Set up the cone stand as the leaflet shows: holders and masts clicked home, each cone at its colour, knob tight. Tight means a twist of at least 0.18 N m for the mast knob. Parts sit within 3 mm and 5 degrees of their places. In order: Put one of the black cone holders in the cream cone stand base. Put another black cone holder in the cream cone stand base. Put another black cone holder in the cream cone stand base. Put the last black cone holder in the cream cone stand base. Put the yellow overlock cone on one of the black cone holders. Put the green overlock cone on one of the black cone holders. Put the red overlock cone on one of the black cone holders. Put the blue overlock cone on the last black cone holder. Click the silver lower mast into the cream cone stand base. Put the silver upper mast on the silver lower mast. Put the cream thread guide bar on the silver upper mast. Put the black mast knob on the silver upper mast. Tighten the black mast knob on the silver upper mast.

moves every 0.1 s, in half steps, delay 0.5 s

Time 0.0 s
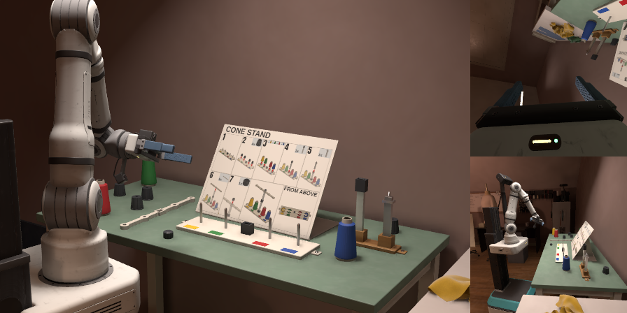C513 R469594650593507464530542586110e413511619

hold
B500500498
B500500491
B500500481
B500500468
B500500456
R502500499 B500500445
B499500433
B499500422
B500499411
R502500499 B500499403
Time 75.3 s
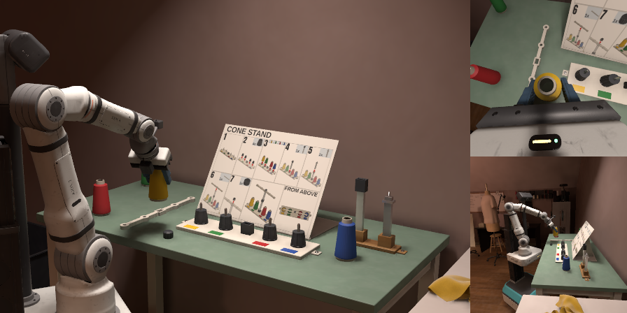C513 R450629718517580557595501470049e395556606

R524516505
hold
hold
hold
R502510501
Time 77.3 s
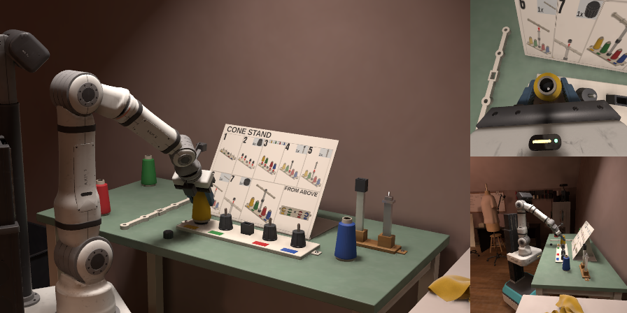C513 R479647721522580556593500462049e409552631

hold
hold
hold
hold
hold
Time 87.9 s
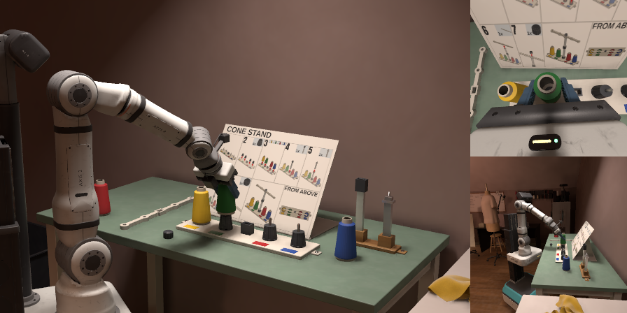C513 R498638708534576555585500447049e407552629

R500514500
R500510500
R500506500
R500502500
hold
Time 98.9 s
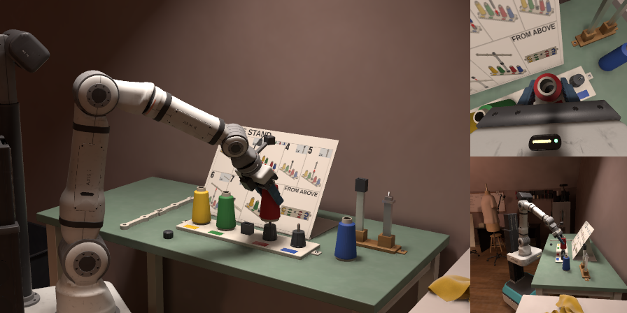C513 R529636686547580537561500421049e419552634

R500518500
R498514499
R498512499
hold
hold
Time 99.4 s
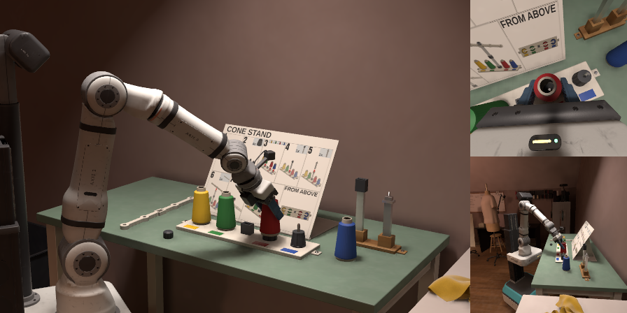C513 R529646686547580537561500421049e424553636

hold
hold
hold
R500500500498500499521
hold
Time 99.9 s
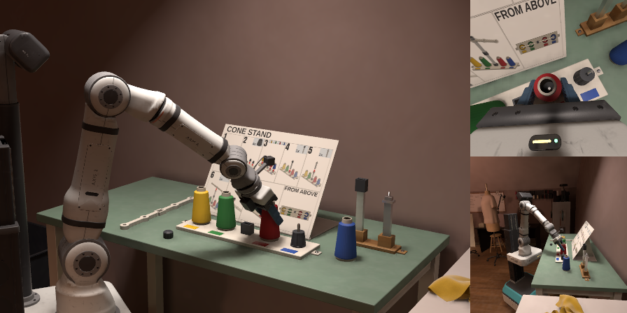C513 R529649686547580537561500421049e425553636

R500498500500500500500
hold
hold
hold
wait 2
R490480491
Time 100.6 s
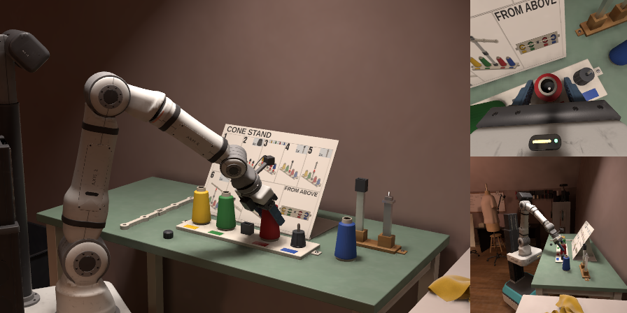C513 R529649686548580536561500421066e425553636

R480456484
R470432475
R473424470
R501422461501506498500
R533428455501514498500
R564446452502518499500
R579464450502520499500
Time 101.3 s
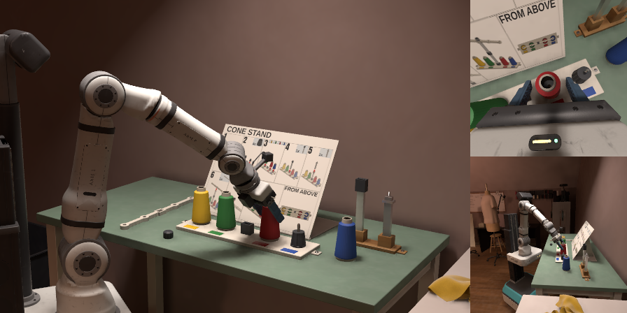C513 R527645684548580536561500421070e421553635

R586486447501520498500
R588502446501520498500
R590514447501520496500
R588522448501520496500
R582528455501518496500
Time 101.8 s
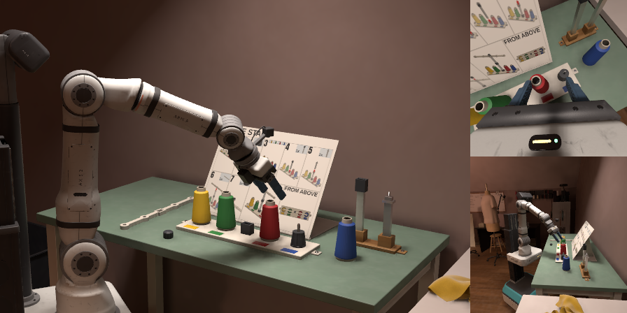C513 R531626674551579533554500416070e413552631

R573530463501516496500
R559534477501512498500
R542534491499506498500
R523522498
hold
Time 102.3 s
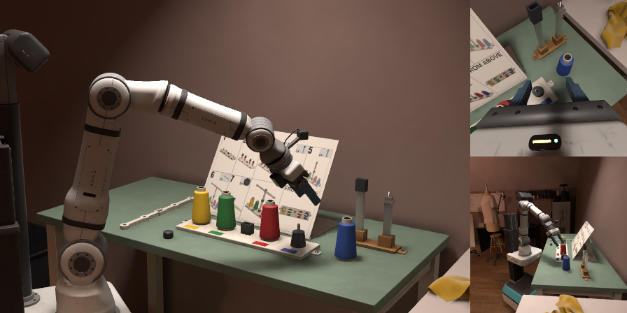C513 R553627659558578524539500408070e429554633

hold
hold
R512518503
R523536507
R533550509502502501500
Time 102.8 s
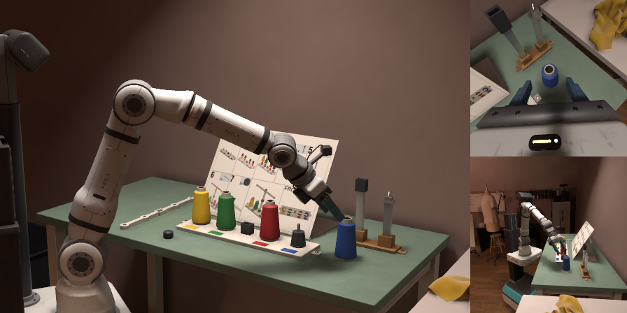C513 R567635653561577519531500405070e442558634

R535550510
R531548509
R526542510
R521532506
R515524504
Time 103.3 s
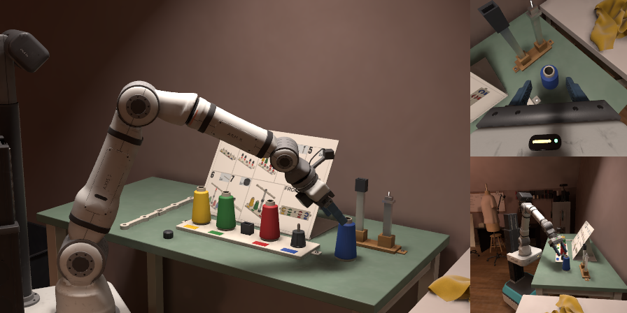C513 R569639654561577519531500405070e446559634

R510514503
hold
hold
R498500499500500500460
R498500499500500500460
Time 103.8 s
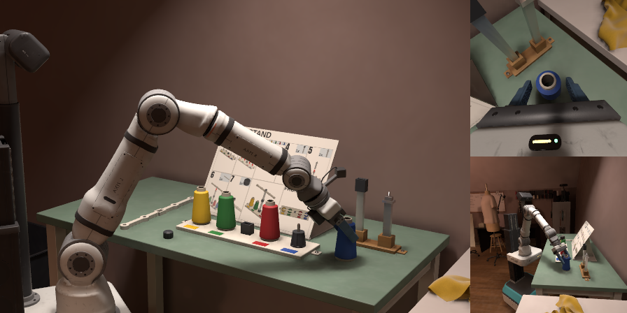C513 R577651656561577519530500405070e456564636

R500500500500500500460
R501500498500500500460
R500500500500500500460
R498500499500500500490
R500500500500500500490
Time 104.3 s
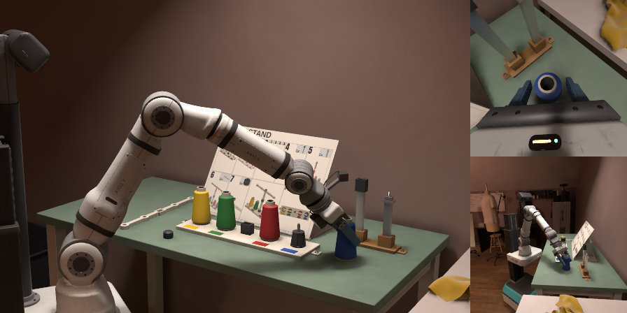C513 R578652657561577519530500405065e458565636

R500500500500500500490
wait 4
R498482499500498500500
R495464503500496500500
R483444508500488500500
R468436518500478500500
R449432527500468500500
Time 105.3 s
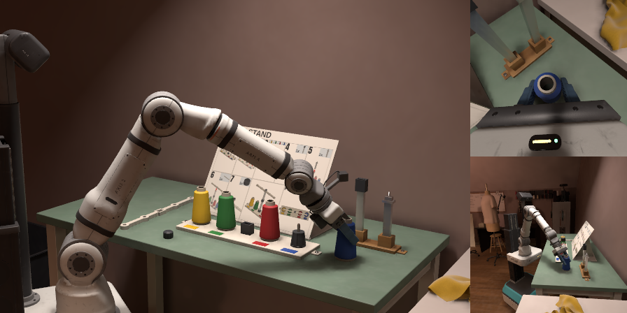C513 R578652656561577520530501405049e458565636

R434434535500464500500
R424442541500462500500
R417454543500462500500
R418466541500464500500
R426478535500468500500
